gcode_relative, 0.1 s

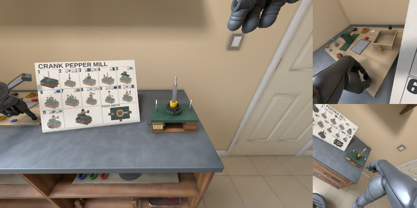R 304 -87 386, -3 0 -100, 100 0 -3, 96, tips 15 -12 123, 21 106 124, 4 106 125, -13 107 122, -28 104 102. L 648 587 44, 22 -13 -97, -49 -87 0, 3, tips 15 -34 124, 15 -61 125, 7 -43 69, -10 -40 61, -21 -40 55. Base. Head 0 17. Camera 215 2 368, 86 0 -52, 0 -100 0

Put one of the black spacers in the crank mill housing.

T2 G91 G1 X0.0 Y0.1 Z7.2 A0.0 B0.0 C0.0 S0.0
